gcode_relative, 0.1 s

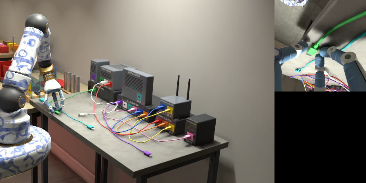R 363 208 20, 7 -48 -88, 99 13 1, 16, tips 0 -33 146, 7 3 145, -6 2 145. Base. Camera -424 -1419 653, 59 75 -28, 80 -60 6

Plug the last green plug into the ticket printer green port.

G91 G1 X0.0 Y0.1 Z-1.6 A0.0 B0.0 C0.0 S12.2
